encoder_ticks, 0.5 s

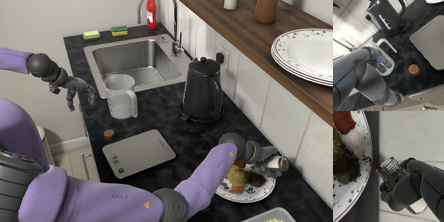R joints 42 42 -24 54 -1 -51 10, 574 -648 76, -9 -67 -74, 97 -22 8, 0, tips 17 30 103, 26 38 104, 7 38 104. L joints 88 21 -98 90 58 -54 51, 541 19 156, 0 0 -100, -87 50 0, 57, tips 17 -4 106, 26 -76 106, 7 -76 106. Torso joints 466. Camera -152 -634 810, 72 34 -61, 42 -91 -1
2524,2528,1772,2660,2034,1467,2163,0,17,30,103,26,38,104,7,38,104,3051,2285,930,3071,2706,1434,2630,57,17,-4,106,26,-76,106,7,-76,106,466

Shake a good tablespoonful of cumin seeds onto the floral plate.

2522,2526,1772,2662,2030,1466,2165,0,19,44,98,26,28,98,7,34,102,3059,2309,934,3099,2712,1426,2628,57,17,-3,106,26,-77,107,7,-77,107,466
